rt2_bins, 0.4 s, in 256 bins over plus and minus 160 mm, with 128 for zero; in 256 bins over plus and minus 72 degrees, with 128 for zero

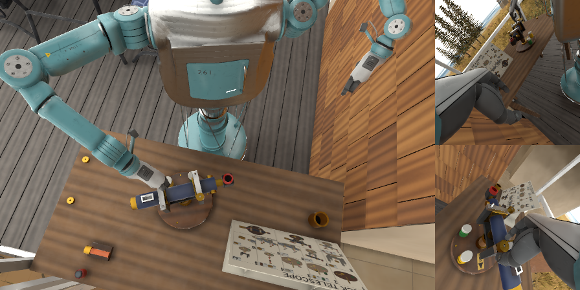R 437 -226 235, 0 0 -100, 60 80 0, 23, tips 15 21 124, 15 73 125, 6 44 74. L 171 460 305, 0 0 -100, -77 64 0, 33, tips 15 -14 124, 15 -80 125, 6 -44 74. Base. Camera 645 -72 1122, -34 6 -94, 10 99 2

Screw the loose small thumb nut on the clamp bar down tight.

0 129 128 128 129 128 189 195 128 128 128 128 128 128 128 128 128 128 128 128 128 128 128 166 128 128 128 128 128 128 128 128 128 128 128 128
